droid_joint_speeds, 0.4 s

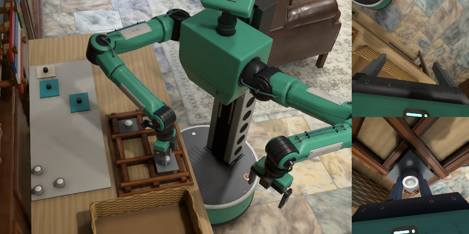R joints 99 5 -105 100 -86 66 160, 478 127 861, 4 15 -99, -91 -40 -10, 34. L joints 3 104 11 107 108 -99 19, 438 538 1059, 0 0 -100, 0 100 0, 110. Torso joints 543. Base. Camera 1190 824 2195, -49 -46 -74, -72 70 5

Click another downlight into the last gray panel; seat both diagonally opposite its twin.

[-0.02, 0.00, -0.02, 0.01, -0.04, -0.03, 0.02, 1.00, 0.00, 0.00, 0.00, 0.00, 0.00, 0.00, 0.00, 0.00, 0.000, 0.000, 0.000, 0.000]
